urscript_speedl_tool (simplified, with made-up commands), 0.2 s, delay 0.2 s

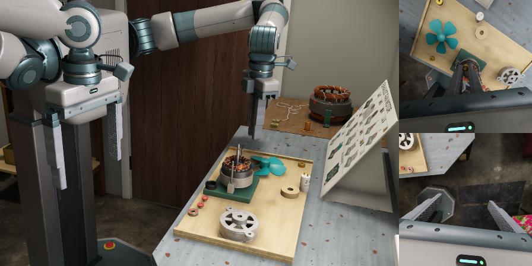R -192 372 702, 0 100 0, -54 0 -84, 128. L 173 455 1094, 0 100 0, 34 0 -94, 15. Base. Camera 635, 1 39 92, 100 -4 0

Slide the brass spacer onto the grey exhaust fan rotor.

right: speedl(in_tool([0.000, 0.002, 0.001, 0.00, 0.00, 0.00]), a=5)
right: rq_move(0)
left: speedl(in_tool([-0.027, 0.004, 0.041, 0.00, 0.00, 0.00]), a=5)
left: rq_move(236)
set_base([0.000, 0.000, 0.00])
